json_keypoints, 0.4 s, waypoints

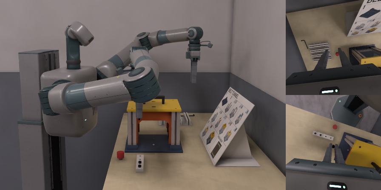R 377 -63 199, 0 1 -100, -36 93 1, 12. L 564 450 277, 0 0 -100, 21 -98 0, 42. Base. Camera 719 -1487 580, -22 96 -20, 97 22 0
{"right": {"points": [377.3, -63.3, 319.3, 382.9, -77.3, 199.2, 371.6, -47.8, 199.4]}, "left": {"points": [564.7, 450.1, 397.5, 570.9, 419.8, 277.5, 558.0, 480.2, 277.5]}, "base": [0.0, 0.0, 0.000]}

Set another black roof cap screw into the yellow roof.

{"right": {"points": [331.8, 13.4, 377.2, 340.7, 9.3, 257.2, 322.7, 18.2, 257.3]}, "left": {"points": [564.3, 450.1, 397.8, 570.4, 419.6, 277.9, 557.7, 480.1, 277.8]}, "base": [-0.3, -0.2, -0.001]}
